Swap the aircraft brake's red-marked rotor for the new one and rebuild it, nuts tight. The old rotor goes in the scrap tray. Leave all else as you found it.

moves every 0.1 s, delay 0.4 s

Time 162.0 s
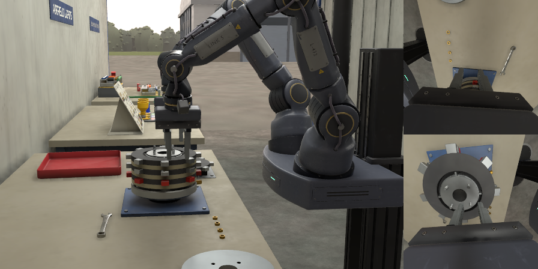C510 R478569606501599488599500511033e526473661 L484569551499599512401501490033e551469528

R490508529 L490507529
R496513515 L496513514
R500509505 L499510504
R501503500
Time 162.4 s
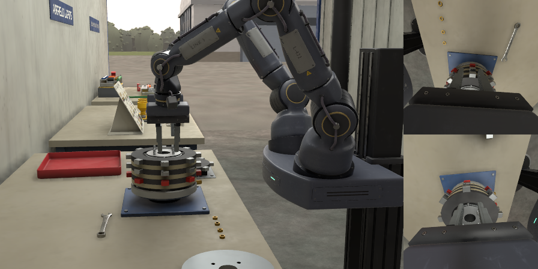C510 R471569627501599488599500511033e528473671 L477569572499599512401501490033e541472537

R501500499
hold
hold
hold
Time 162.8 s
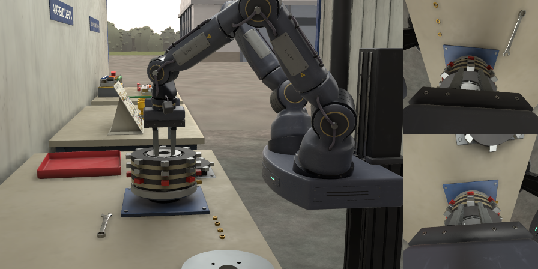C510 R469573633501599488599500511033e526475674 L474574579499599512401501490033e535474541

R501499500
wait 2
R501508499500500500529 L501508500500500501529
R501517499 L501517500
R501522500 L501522500
R501521500499500500500 L501521500
R502521500 L502521499
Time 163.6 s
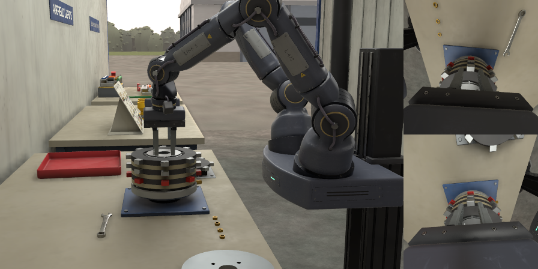C510 R469574633501599488599500511033e526475674 L474574579499599512401500490033e535474541

R501521500 L502521499
R501519499 L501520500
R501517499 L501517501
R501509495 L500509505
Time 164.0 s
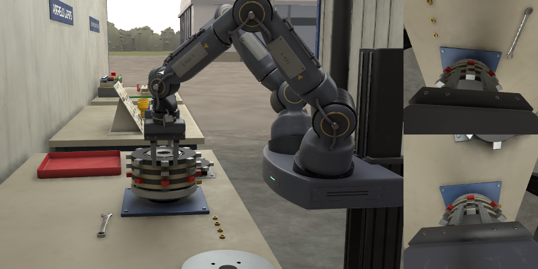C510 R469583633502599487599500511034e522478674 L474583579498599512401500490055e531477542

R503502491 L500502509
R503499489 L500499511
R502499488 L500499511
R503499483 L500499516
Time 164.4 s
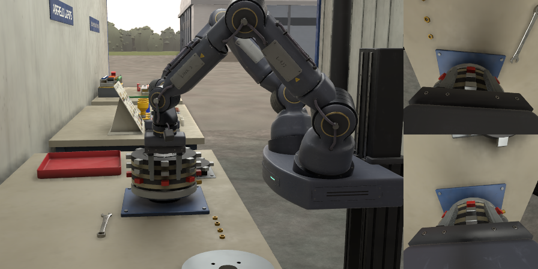C510 R469592633502599487599500511062e518481673 L475592579499599512401500490062e527481543

R503499480 L499499520
R503499479
hold
hold
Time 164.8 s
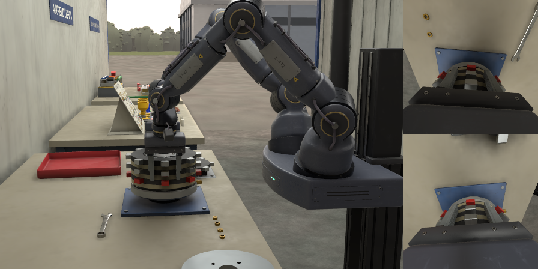C510 R469592631501599490599500510062e517482671 L474592581499599510401500490062e526481545

R503494479 L499494520
R503488479 L499488520
R504478479 L499478520
R504469479 L500468521
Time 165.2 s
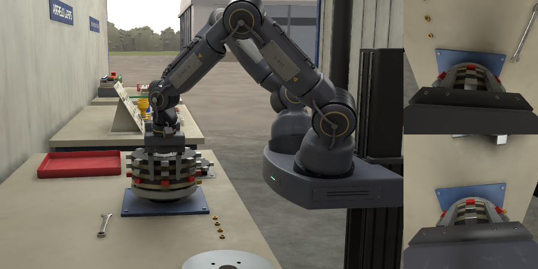C510 R469592631501600493599500510062e517481669 L474592581499600507401500490062e526481547

R504464479 L499463521
R503464479 L499463521
R503464478 L498463520
R503464475 L498463517507500502500
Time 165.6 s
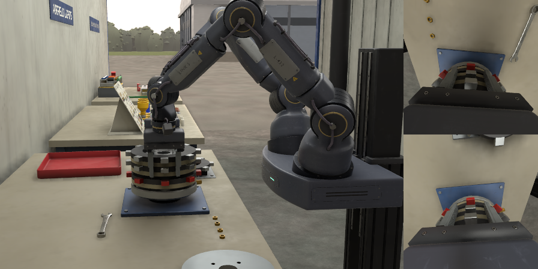C510 R469588631502600493599499510062e518480669 L474588581500600506401501490062e527480547

R503470462 L498468504
R502476446 L498475488
R502484434 L498484476
R502490429 L498490471
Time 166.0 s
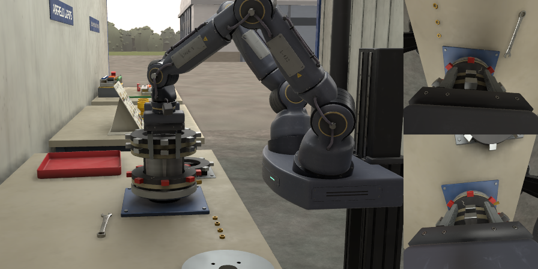C510 R469575631502600494599499510062e524475671 L474575580500600506401501490062e533476545

R503493428 L498493470
R503492428 L498493470
R503492428 L498493470
R503492429 L498494470
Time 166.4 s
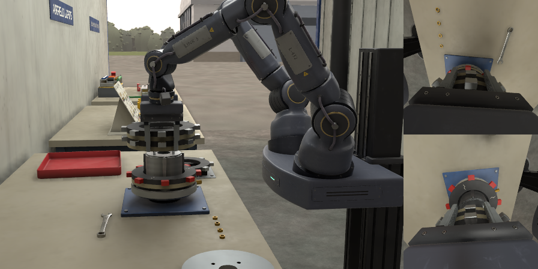C510 R468569616502600494599499510062e523475665 L473569566500600506401500489063e538473539

R503492429 L498494470
R504491430 L498494471
R504491429 L498494471e500506487
R504492430 L497495471
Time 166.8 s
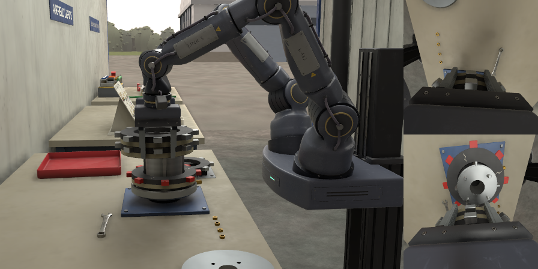C510 R467569594502600495599499511062e518479651 L473568544499600506401500489063e542473530

R504495431 L497499472
R504499432 L497504473
R504509439 L497514480
R505519446 L497523488
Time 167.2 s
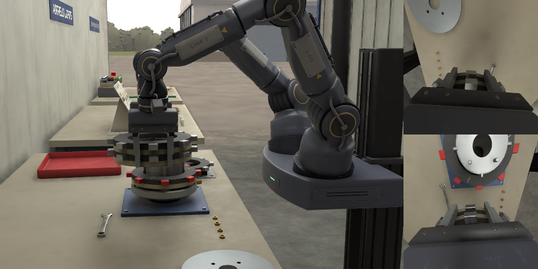C510 R466569572502600495599499511062e514486635 L472568522499600506401500488063e544475523

R505527458 L497532499
R505530469 L497535510
R506533477 L498538518
R505534481 L498539522
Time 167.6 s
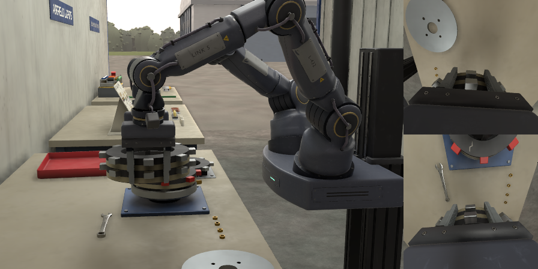C510 R465575552502600495599499512063e512499618 L471574502499600506401500488063e542480517

R506535482 L498541523
R505533481 L497539522
R505528481 L497535522
R505522482 L497529523
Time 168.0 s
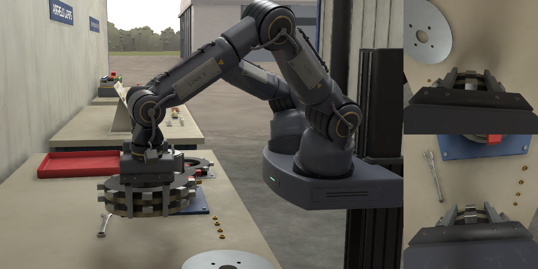C510 R465593547502600494599499512063e510510611 L471592497499600506401499488063e536488512

R505512482 L498518523
R505504482 L498511523
R504500482 L497507523
R504499482 L497507523
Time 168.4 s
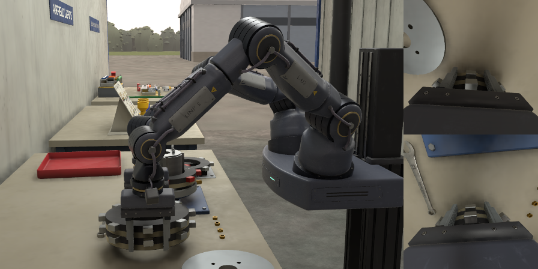C510 R465611547502600494599499512063e508520608 L471609496499600506401500488063e530497509

R504500482493501500500 L497503523
L497500523
hold
hold
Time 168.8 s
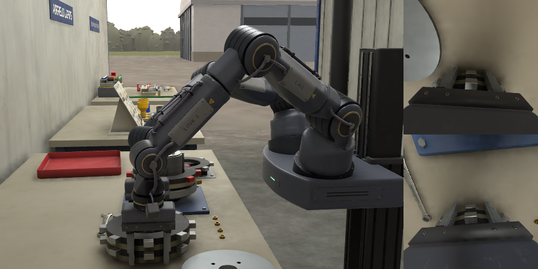C510 R465616547501600494599500512063e507524608 L471616497498600506401499489063e527502508

R504499487 L497500518
R504499492 L498500513
R503499497 L499500508
R502499502 L500500503
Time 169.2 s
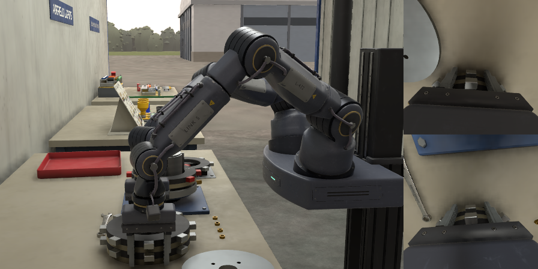C510 R465616547501600494599500512063e508524607 L471616497498600506401499488063e527502508

R502499506 L500500499
R500497509 L501497495
R500486507 L502486495
R501474503 L502474499
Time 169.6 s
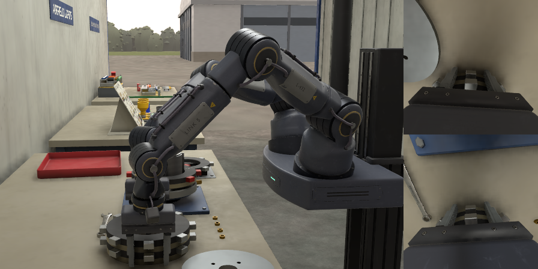C510 R466616547501599490599500511062e507523609 L471616496498600510401499489063e527503507

R501461501 L501461501
R501452501 L501452501
R501447501 L501448501
R501446502 L501446503
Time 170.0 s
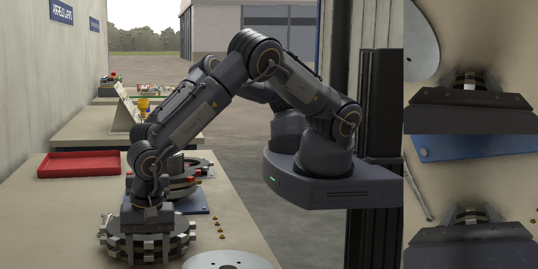C510 R465613549501599488599500511062e506519612 L471613495498599512401500490062e529503505

R501447508 L501446508
R501450516500500500471 L501450515500500500471
R502458529 L501458529
R502470540 L502470541
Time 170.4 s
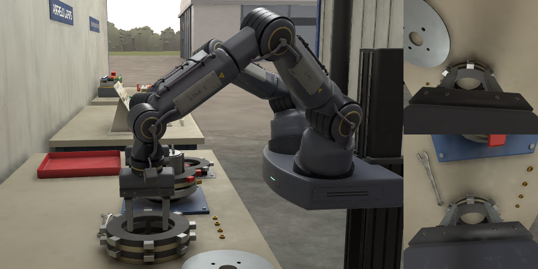C510 R466592549501599488599500511062e508508615 L471592495498599512401499489062e535493508

R502483548 L502482548e504484520
R502492553 L503491552
R503497555 L503497554
R503499555 L503499555
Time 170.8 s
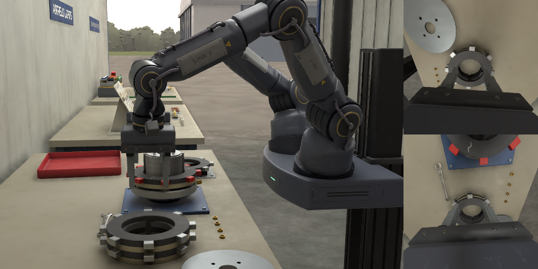C510 R466572558501599488599500511048e512495624 L472573504498599512401499489053e542482513

R503499554 L503500554
R502499553 L502499553
R502499553 L503499553
R503500554 L503499555
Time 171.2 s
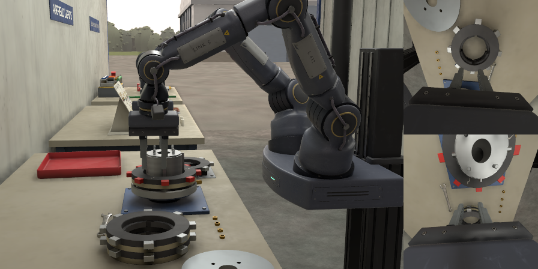C510 R467569581501599488599500511033e515484641 L472569527498599512401499489033e544476521

R503499554 L503499554
R502500552 L502500552
R503505549 L502505549
R503513544 L502513544
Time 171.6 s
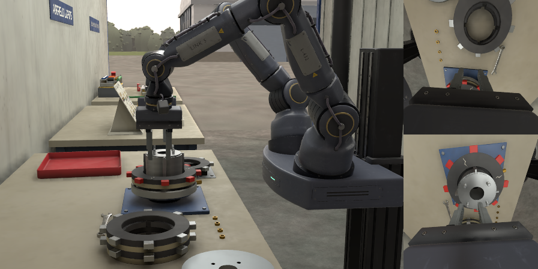C510 R467569605501599488599500511033e519478657 L473569550498599512401499489033e543473528

R502526529 L502526529
R501535513 L502535513
R501534503 L501534503
R501526500 L501526500
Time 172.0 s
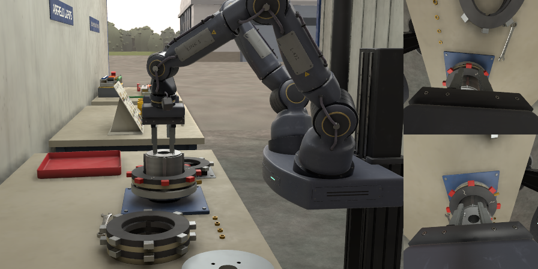C510 R469571627501599487599500511033e525475671 L474571573498599512401499489033e538473537

R501514500500500500500 L502514499
hold
hold
hold
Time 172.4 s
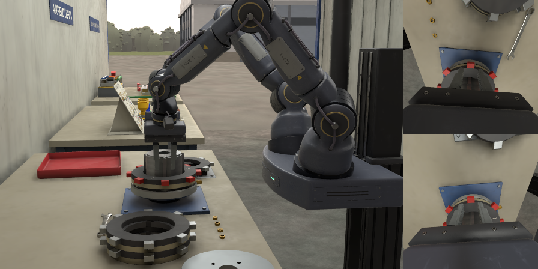C510 R469585633501599488599500511033e521478673 L474585579498599512401500489033e531478542

hold
hold
hold
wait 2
R501507500500500500529 L500508500500500499529
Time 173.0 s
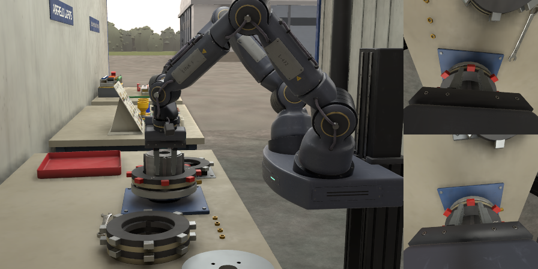C510 R469587633501599488599500511033e520480673 L475587579498599512401499489033e529479543

R501515500 L500516500
R501518500 L500518499
R502516499 L501515500
R502508495 L501509505
R502502491 L500502509
R502499489 L500499511
